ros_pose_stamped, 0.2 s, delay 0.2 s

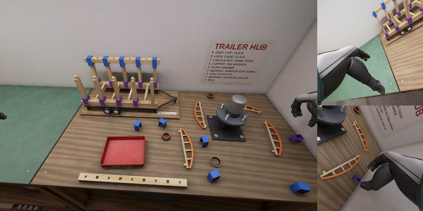R 343 -655 149, -30 -21 -93, 93 -29 -24, 50, tips 15 14 124, 21 79 126, 4 79 126. L 471 378 241, 0 0 -100, -100 0 0, 96, tips 15 12 123, 21 -106 124, 4 -106 125. Base. Head -14 44. Camera 130 -20 563, 70 -18 -69, -25 -97 0
right_pose: {position: {x: 0.3428, y: -0.6551, z: 0.1491}, orientation: {x: -0.781, y: -0.596, z: 0.188, w: 0.009}}
right_gripper: {position: 0.0499}
right_thumb: {thumb_x: 0.0151, thumb_y: 0.0142, thumb_z: 0.1245}
right_index: {index_x: 0.0210, index_y: 0.0787, index_z: 0.1260}
right_middle: {middle_x: 0.0041, middle_y: 0.0795, middle_z: 0.1257}
left_pose: {position: {x: 0.4715, y: 0.3776, z: 0.2408}, orientation: {x: 0.707, y: -0.707, z: 0.000, w: 0.000}}
left_gripper: {position: 0.0960}
left_thumb: {thumb_x: 0.0152, thumb_y: 0.0120, thumb_z: 0.1231}
left_index: {index_x: 0.0212, index_y: -0.1057, index_z: 0.1242}
left_middle: {middle_x: 0.0041, middle_y: -0.1062, middle_z: 0.1253}
base: {forward: 0.0000, left: 0.0000, turn_left: 0.000}
head: {pan: -0.249, tilt: 0.760}

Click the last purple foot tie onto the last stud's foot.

right_pose: {position: {x: 0.3315, y: -0.6944, z: 0.0759}, orientation: {x: -0.742, y: -0.639, z: 0.197, w: 0.036}}
right_gripper: {position: 0.0497}
right_thumb: {thumb_x: 0.0152, thumb_y: 0.0140, thumb_z: 0.1245}
right_index: {index_x: 0.0209, index_y: 0.0789, index_z: 0.1260}
left_pose: {position: {x: 0.4715, y: 0.3776, z: 0.2410}, orientation: {x: 0.707, y: -0.707, z: -0.001, w: 0.000}}
base: {forward: -0.0001, left: -0.0002, turn_left: 0.000}
